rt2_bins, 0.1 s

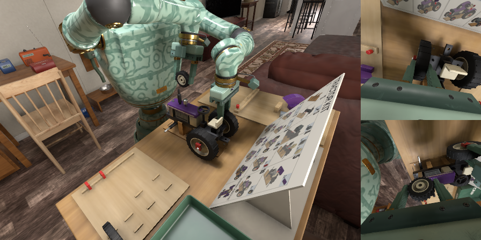R 336 -4 204, 5 -31 -95, 99 17 -1, 63. L 504 30 106, 0 0 -100, 18 -98 0, 28. Base. Camera 829 -388 498, -65 45 -61, 63 77 -9

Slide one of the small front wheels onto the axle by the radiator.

0 128 133 113 128 128 128 132 128 128 128 128 128 128 255 128 128 128
